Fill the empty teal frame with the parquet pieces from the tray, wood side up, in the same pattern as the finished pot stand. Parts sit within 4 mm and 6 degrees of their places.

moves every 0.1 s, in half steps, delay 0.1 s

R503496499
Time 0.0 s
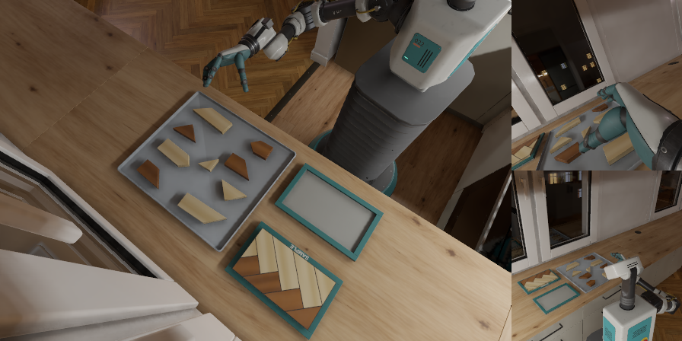C566 R479669394494534406407464493096t515488623i521606624m504606625r487607622l472604602e550694500

R503492499
R504480499e502486501
R504466499499500502500e503478497
R504452499e506468494
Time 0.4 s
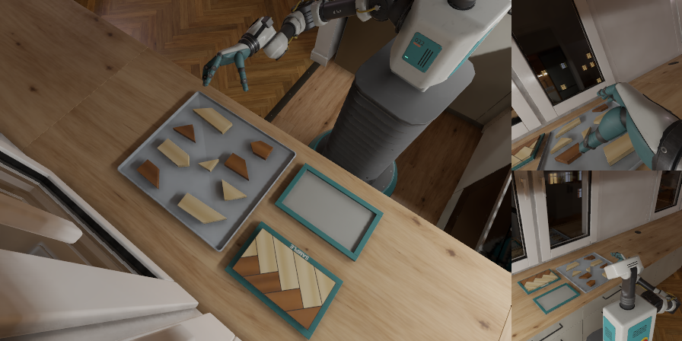C566 R479667394493534406407464494096t515488623i521606624m504606625r487607622l472604602e549693500

R504448499e505464493
R503438499e503456492
R503444499e503458492
R503448499e505458493
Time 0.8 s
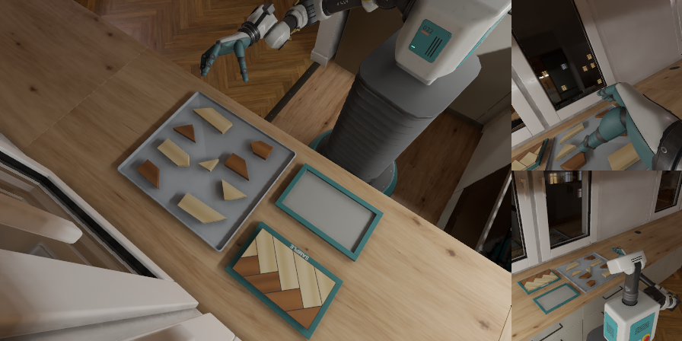C566 R479655394493534406407464493096t515488623i521606624m504606625r487607622l472604602e550684497

R503454499e506460494
R501454498e506460494
R501454498e506458496
R503454499e505456498
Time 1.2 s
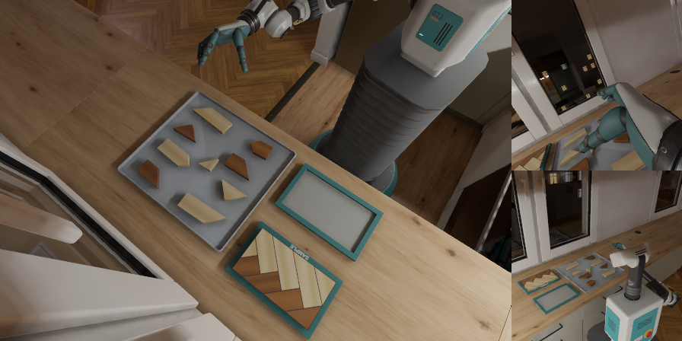C566 R479646394493534406407464493096t515488623i521606624m504606625r487607622l472604602e551677495

R503450499e503454497
R503452499e503456497
R503454499e503456499
R503458499e503458499
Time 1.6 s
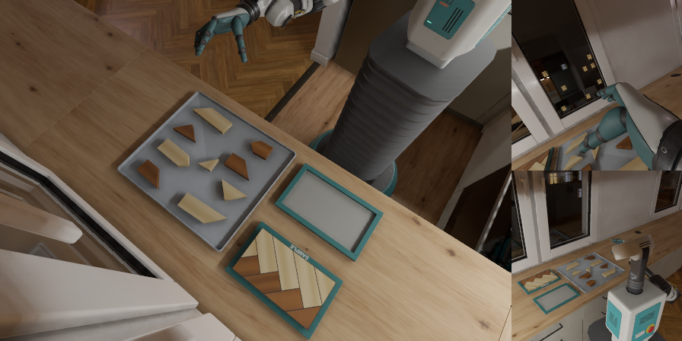C566 R479637394493534406407464494096t515488623i521606624m504606625r487607622l472604602e552669494

R501458498e503458499
R501456496e503456499
R503458497e504454499
R503468497e508460503
